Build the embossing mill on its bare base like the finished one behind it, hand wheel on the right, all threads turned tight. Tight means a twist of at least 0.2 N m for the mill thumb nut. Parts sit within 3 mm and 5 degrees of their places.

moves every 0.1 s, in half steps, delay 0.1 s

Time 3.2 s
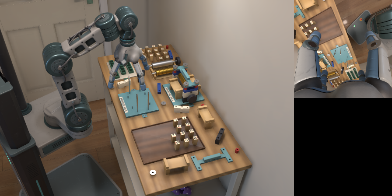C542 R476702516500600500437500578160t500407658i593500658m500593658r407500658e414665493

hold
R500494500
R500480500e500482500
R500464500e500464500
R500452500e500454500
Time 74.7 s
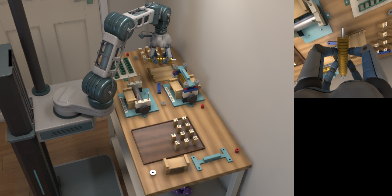C542 R512738597501600500575499566041t500470655i530500656m500530656r470500656e467659542

R427498391501594503500
R425502390499594502500
R428504396499590502500
R434508402499584502500
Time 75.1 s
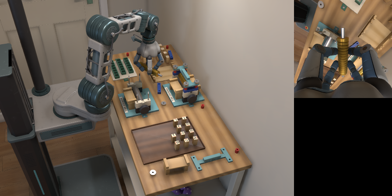C542 R495737572501600500600499499041t500470655i530500656m500530656r470500656e453651521

R446516420499570502500
R463528447499548502500
R480532470499526502500
R491524486499512502500
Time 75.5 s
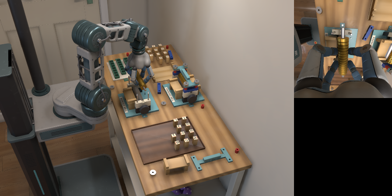C542 R485742558500600500590500457041t500470655i530500656m500530656r470500656e443649507

R496514494
hold
hold
hold
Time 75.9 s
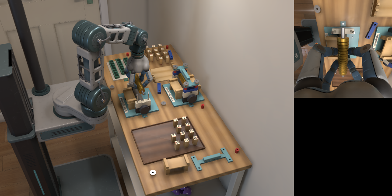C542 R484745557500600500589500454041t500470655i530500656m500530656r470500656e443649507

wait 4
R500520500
R500542500498500499500
R499550502i469499483m500469483r531499484
R499542502i469499483r531499484
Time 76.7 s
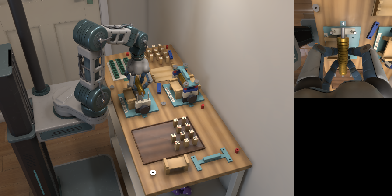C542 R484749557500600500589500454041t500470655i530500656m500530656r470500656e444649509

R498530499t500518492i469499483r531499484
R499522497t500514494i476499488m500476488r524499488
R500516500t500505498i491500497m500491497r508500497
R500514500t500499500i501500500m500501500r499500500
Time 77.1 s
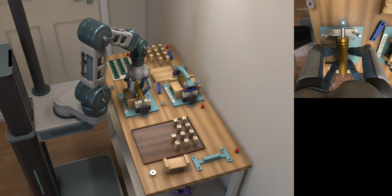C542 R484757557500600499589500454041t500470656i530500656m500530656r470500656e447650512

Rt500497500i503500500m500503500r497500500
Rt500496500i505500500m500505500r496500500
Rt500492501i508500500m500508500r492500500
Rt500491501i509500500m500509500r492500500
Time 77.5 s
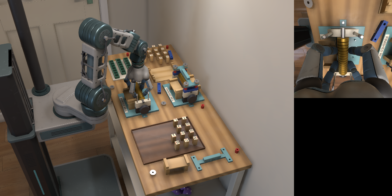C542 R484759557500600499589500454049t500466656i534500657m500534657r466500656e448650513

Rt500495501i505500500m500505500r495500501
R500486500t500499501m500502501
R500458500t500499501r499500501
R503424508500492500500t500497501i502500501m500502501r497500501
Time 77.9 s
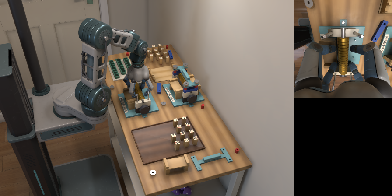C542 R484758557500600499589500454063t500459657i541500657m500541657r460500657e447650513

R510396519499474502500t500486501i513500501m500513501r486500501
R522408537500448506500t500475500i525500501m500525500r474500500
R535450557501418513500t500475500i526500500m500526500r473500500
R545490572504398517500t500484499m500518499r482500499
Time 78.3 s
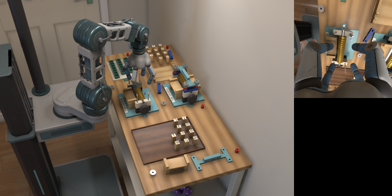C542 R486742560500600500594500465080t500450658i548500658m500549658r452500658e444649509

R547508577507390516500i509500499e575526577
R544520574510396513500
R539532565513406512500
R531544551511428511500
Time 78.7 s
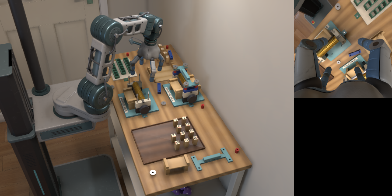C542 R495740575488599499590511543122t500429658i570500658m500570658r430500657e459653524

R516554530507458505500
R506550511504482501500
R501536503503494499500
R502520501
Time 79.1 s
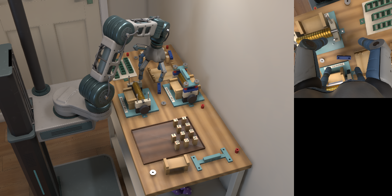C542 R499750583483599499568512573123t500429658i571500657m500571658r429500657e467659533

R500508500
R500500500500500500500
hold
R500500500
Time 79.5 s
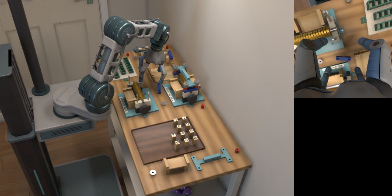C542 R500752583484599499567512573123t500429658i571500657m500571658r429500657e468659534

hold
hold
hold
R499514502
R501526503
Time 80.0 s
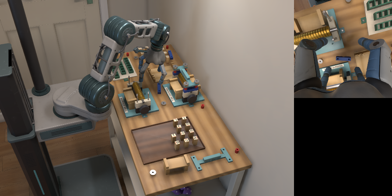C542 R500753583484599499567512573123t500429658i571500657m500571658r429500657e468659534

R499534502
R500534500
R500536500
R500536500
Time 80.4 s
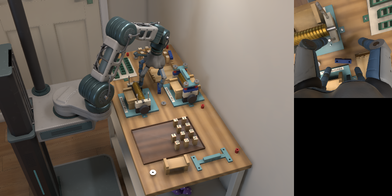C542 R500760583483599499567512573123t500429658i571500657m500571658r429500657e469661536

R500536500
R500534500
R500534500
R500534500t500506500i494500500m500494500r506500500
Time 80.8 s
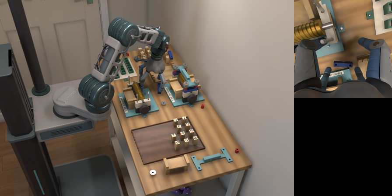C542 R500767583483599499567512573123t500429658i571500657m500571658r429500657e471663538

R500528500t500512500i488500500m500488500r512500500
R500522500t500512500i488500500m500488500r512500500
R500512500t500502500i497500500m500497500r504500500
Rt500501500i495500500m500493500r507500500
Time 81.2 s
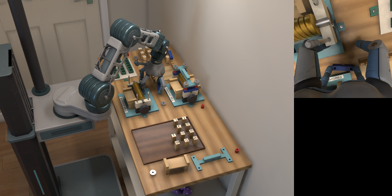C542 R500772583484599499567512573104t500440658i560500657m500564657r436500657e473665540

Rt500503500i491500500m500488500r513500500
Rt500505500m500487500
Rr513500500
R498490499
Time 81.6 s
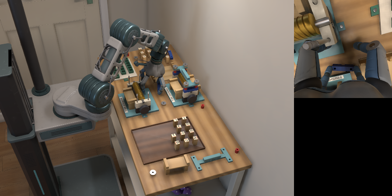C542 R500772583484599499567511573102t500442658i554500658m500564657r437500657e473665540

R498468499t500499500i505500500m500493500r507500500
R500436500m500492500r508500500
R500404500m500491500r509500500e476472469
R498386495500504500500m500489500r510500500e471470460
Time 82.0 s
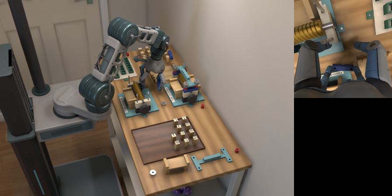C542 R500763583484599499567512573102t500443658i556500658m500564657r436500657e471663538

R493380484500510500500m500488500r512500500
R486398466498532499500m500487500r513500500
R477430444498564499500m500486499r514500500
R469458421499588497500m500485499r515500499
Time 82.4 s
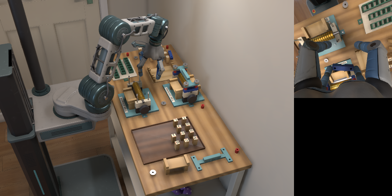C542 R498743580485599501574511566102t500443658i557500657m500563658r437500658e464656529

R465472410501596498500m500484499r516500499
R464480412500596500500m500483499r517500499
R465486419501588503500m500482499r518500499
R471490432503574503500m500481498r520500498
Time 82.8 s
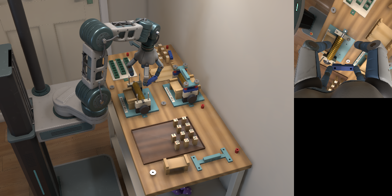C542 R490736562491599511600509499101t500443658i557500657m500563658r437500658e449650511

R478492446503558503500m500480498r521500498
R484494464501540503500m500479498r522500498
R492496477499526502500m500478498r523500498
R496498488499514502500m500477497r524500497
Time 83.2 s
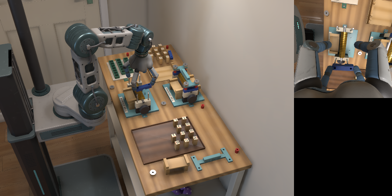C542 R486734552494599515592511462101t500443658i557500657m500562657r437500658e437649500

Rm500476497r525500497
Rr526500497
Rm500475497r527500496
Rm500505501r495500501
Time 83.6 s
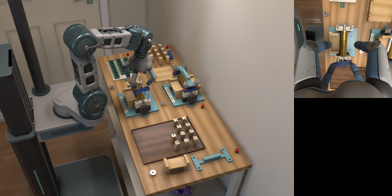C542 R486734551494599515590512458081t500443658i557500657m500543655r458500656e436649499

Rm500515502r484500502
Rm500516502r484500502
Rr490500501
hold
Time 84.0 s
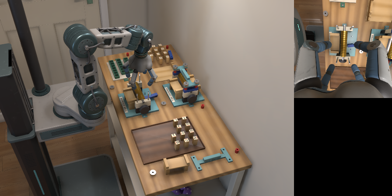C542 R486734551494599515590512459091t500443658i557500657m500553657r447500657e436649499

hold
hold
hold
R501516503
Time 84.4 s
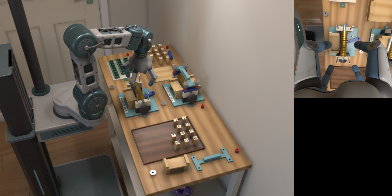C542 R486734551494599515590512459095t500443658i557500657m500557657r443500658e436649499

R503532503500502500500
R503534503
R502524501
R500516500
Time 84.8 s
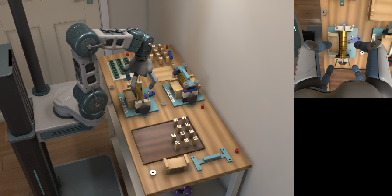C542 R486740551494599515590512458095t500443658i557500657m500557657r443500658e438649500

R498512499
hold
R500502500
hold
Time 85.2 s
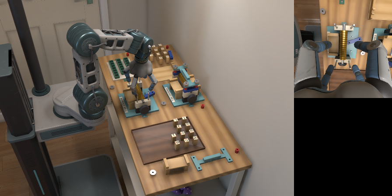C542 R486742551494599515590512458095t500443658i557500657m500557657r443500658e438649501

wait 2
R501510496
R502520494
R503528493
R502532494
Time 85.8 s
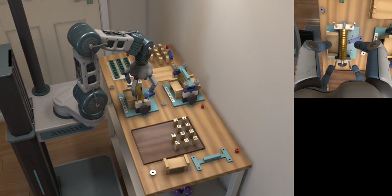C542 R486744551494599515590512458095t500443658i557500657m500557657r443500658e439649501

R501536498
R500534500t500494500i506500500m500506500r494500500
R498526499t500485500i516500500m500516500r483500499
R496516499t500486500
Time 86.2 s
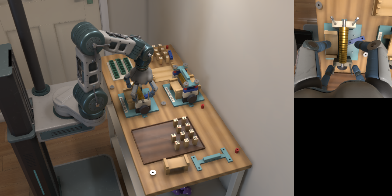C542 R487752550494599515590512458102t500439658i560500658m500560657r439500658e442649503

R496508499r491500500
hold
hold
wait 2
R501474496
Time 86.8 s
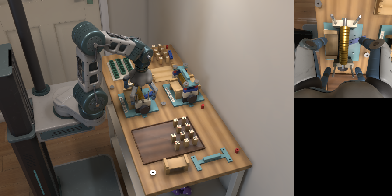C542 R486753550494599515590512458126t500427658i573500658m500572657r427500658e442649503

R507450483t500494500i506500500m500507500r494500500
R521442448498502499500t500482500i518500500m500518500r482500500
R535450413496504499500
R545466389496504500500e483500467
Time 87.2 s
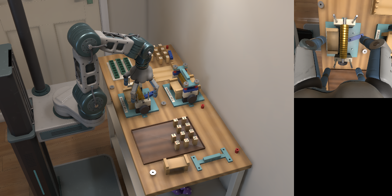C542 R488745545495599515590511458142t500419658i580500658m500580658r420500658e438649500

R546480379494504500500
R547498377494504500500
R548510379494504498500
R551518378493504497500
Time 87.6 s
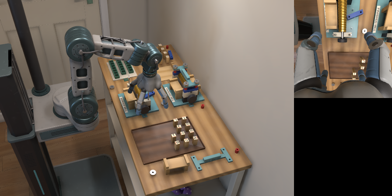C542 R497740521496599512589510455160t500409658i591500657m500591657r409500657e436649494

R550520376493504497500
R549522377493504497500
R548522379493504497500
R549520377493504497500e545522464
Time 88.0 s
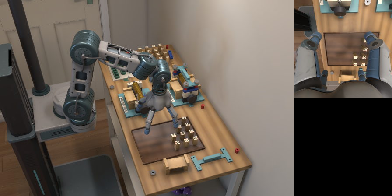C542 R506744495497600509588507452160t500409658i591500657m500591657r409500657e442651490

R549520377493504497500
R549522377494504498500
R552522381493504497500
R551522383493504497500
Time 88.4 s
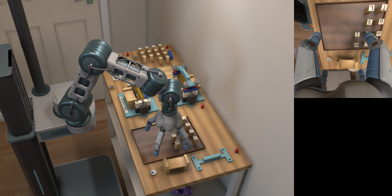C542 R516748470498600505586504450160t500409658i591500657m500591657r409500657e452656482

R547520387493504497500
R539516403494504498500
R533514427494504498500
R524510451
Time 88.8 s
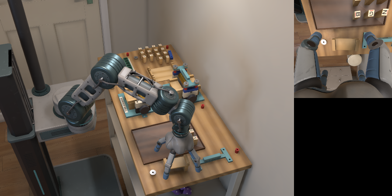C542 R524752446499600502585502448160t500409658i591500657m500591657r409500657e463663473

R516506470
R508502486
hold
hold
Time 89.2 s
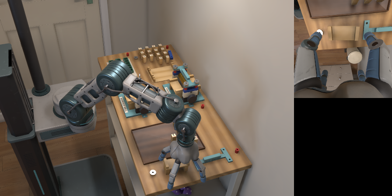C542 R527754439499600501585501447160t500409658i591500657m500591657r409500657e466667469

hold
hold
hold
hold
R497496525500498500500t500512500i488500500m500488500r512500500
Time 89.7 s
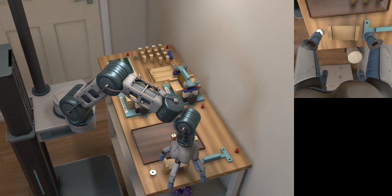C542 R528754439500600500585500447160t500409658i591500657m500591657r409500657e466667470

R492492553499496502500e482484523
R484486588499492504500t500510500i489500500m500489500r511500500
R479482612499490504500t500510500i489500500m500489500r511500500
R477480629499488504500t500511500i489500500m500489500r511500500
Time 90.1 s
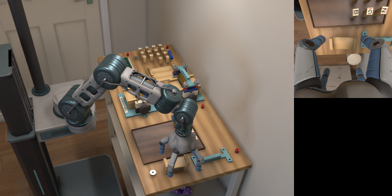C542 R526752451498600499587501450137t500422658i578500658m500578658r421500658e464664474

R477480633500488506500t500510500i489500500m500489500r511500500
R475480632500490506500t500510500i489500500m500489500r511500500
R475480632500490506500t500511500i489500500m500489500r511500500
R474480634500488506500t500511500i489500500m500489500r511500500
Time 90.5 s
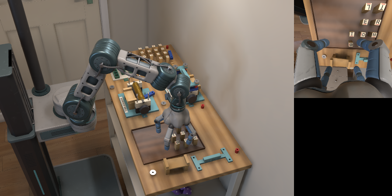C542 R521748479496600498590503457109t500436658i565500658m500565658r435500658e458657487

R476480635501488507500t500511500i489500500m500488500r511500500
R477482633501488507500t500512500i489500500m500488500r511500500e494494541
R477480633500488506500t500512500i488500500m500488500r512500500
R475480632500488506500t500513499i488500499m500488499r513500499
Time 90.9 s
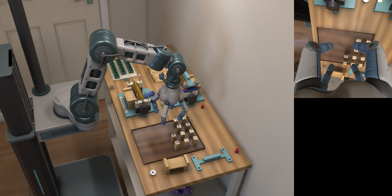C542 R516744506492600497593507464080t500451658i551500658m500551658r448500658e455653497

R477482633500488506500t500513499i487500499m500487499r513500499
R477484633500488506500t500511500i487500500m500488500r513500500
R475488632501488507500t500505500i489500500m500490500r511500500
R474494634501490507500t500503500i495500500m500496500r505500500
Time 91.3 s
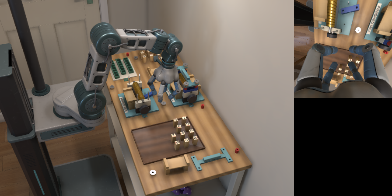C542 R512740534488599495596510473051t500466658i536500658m500536657r463500658e457653508

R477502633501490507500t500502499
R478512631500488504500t500506498i494500498m500494498r506500498
R477528622500488504500t500501499i497500499m500497499r503500499e535520570
R483560590t500503499i493500498m500494498r507500498
